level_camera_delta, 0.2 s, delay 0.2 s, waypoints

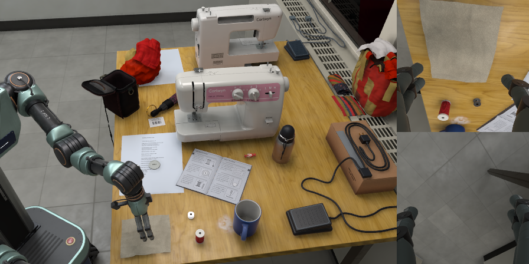R -334 1132 347, 0 100 0, 46 0 89, 126, tips 0 -75 146, 12 74 147, -12 74 147. L -151 1061 629, 15 99 0, -14 2 99, 112, tips 0 65 146, 12 -64 147, -12 -64 147. Camera 1984, 1 72 70, 100 -2 0

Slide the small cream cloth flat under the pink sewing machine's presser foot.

R500500500500500500500 L509519501500499499476t500489500i500516500m500516500
